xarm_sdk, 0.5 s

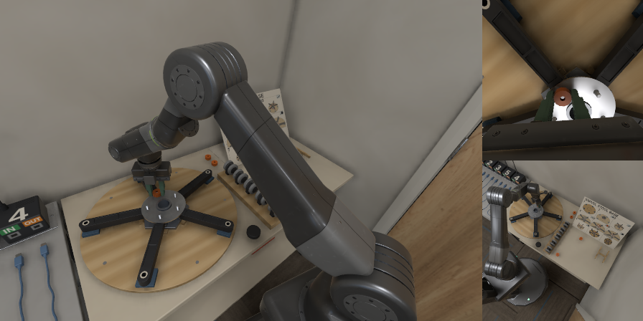R 609 299 63, 0 0 -100, -33 -94 0, 29. Base. Camera 14 311 641, 69 -39 -61, -43 -90 9
arm.set_servo_cartesian([609.1, 298.7, 63.0, 179.8, -0.2, -19.5])
arm.set_gripper_position(221)
base.move(0.0, 0.0, 0.0)

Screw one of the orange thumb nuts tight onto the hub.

arm.set_servo_cartesian([609.1, 298.5, 62.8, 180.2, 0.2, -84.3])
arm.set_gripper_position(113)
base.move(0.0, -0.1, 0.0)
